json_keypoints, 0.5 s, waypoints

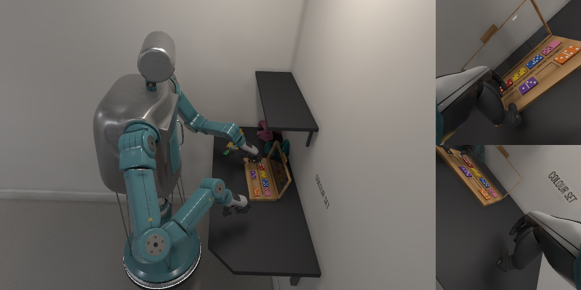R 402 -216 73, 0 0 -100, 97 25 0, 23, tips 16 21 106, 16 73 108, 6 44 74. L 481 121 48, 0 -1 -100, -100 -8 0, 23, tips 17 -21 107, 17 -73 108, 7 -43 74. Base. Camera 322 -902 961, 0 79 -61, 100 2 3
{"right": {"points": [402.3, -216.2, 192.8, 381.1, -221.6, 72.9, 422.3, -210.8, 72.7], "thumb": [16.2, 20.7, 106.2], "index": [16.4, 73.2, 107.8], "middle": [6.4, 43.5, 74.2]}, "left": {"points": [481.1, 121.4, 167.7, 460.1, 119.1, 47.7, 502.5, 122.4, 47.8], "thumb": [16.6, -20.7, 106.5], "index": [16.9, -73.0, 107.9], "middle": [6.6, -43.4, 74.0]}, "base": [0.0, 0.0, 0.000]}

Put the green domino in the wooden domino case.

{"right": {"points": [402.4, -216.3, 192.8, 381.1, -221.8, 72.9, 422.6, -210.9, 72.7], "thumb": [16.1, 20.5, 106.2], "index": [15.9, 73.2, 107.7], "middle": [6.4, 43.5, 74.3]}, "left": {"points": [393.8, 232.6, 165.9, 375.3, 242.4, 45.9, 412.8, 222.7, 46.0], "thumb": [16.5, -20.6, 106.5], "index": [17.0, -72.5, 107.9], "middle": [6.6, -43.4, 74.1]}}
